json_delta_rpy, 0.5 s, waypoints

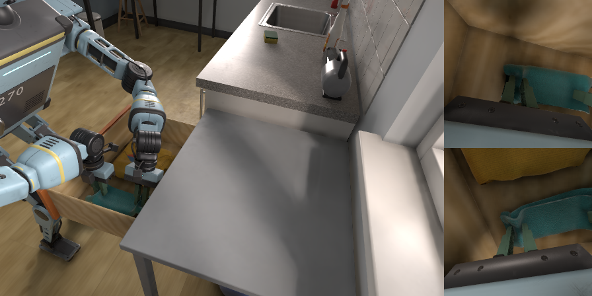R 415 -113 675, 0 -6 -100, 100 2 0, 18. L 564 -109 679, 1 -44 -90, -100 -2 0, 14. Base. Camera 931 -570 1437, -17 72 -67, 95 30 8

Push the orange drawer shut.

{"right": {"position": {"x": -3.9, "y": 0.1, "z": 0.0}, "rotation": {"roll": 0.0, "pitch": 0.0, "yaw": -0.3}, "grip": 0.43}, "left": {"position": {"x": 5.3, "y": -0.1, "z": 0.1}, "rotation": {"roll": 0.0, "pitch": 0.0, "yaw": -0.1}, "grip": 0.44}}
